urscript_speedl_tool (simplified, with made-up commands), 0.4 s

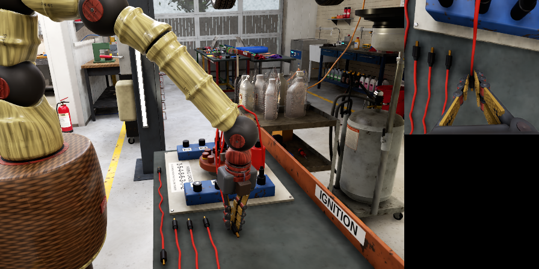R 66 519 717, -6 99 14, 93 0 36, 14. Base. Camera 548, -1 34 94, 100 4 0

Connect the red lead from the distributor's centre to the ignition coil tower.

speedl(in_tool([0.006, 0.003, -0.061, -0.01, 0.04, 0.00]), a=5)
rq_move(255)
set_base([0.000, 0.000, 0.000])
